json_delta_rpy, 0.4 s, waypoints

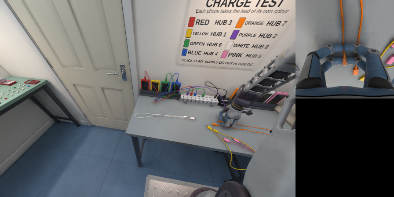R 731 -245 847, -5 0 -100, -100 7 5, 0, tips 18 -10 130, 18 4 131, -18 11 130, -18 -13 130. Base. Head 9 42. Camera 281 203 1415, 73 11 -67, 15 -99 0

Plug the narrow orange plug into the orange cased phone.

{"arm": {"position": {"x": 2.8, "y": -2.0, "z": 13.5}, "rotation": {"roll": -1.2, "pitch": -2.0, "yaw": 1.3}, "thumb": {"thumb_x": 0.0, "thumb_y": 13.9, "thumb_z": -9.0}, "index": {"index_x": 0.0, "index_y": -22.9, "index_z": -17.6}, "middle": {"middle_x": 0.0, "middle_y": -20.5, "middle_z": -13.7}, "ring": {"ring_x": 0.0, "ring_y": 21.0, "ring_z": -13.7}}, "base": {"forward": 0.0, "left": -0.2, "turn_left": 0.0}, "head": {"pan": -0.1, "tilt": 0.0}}
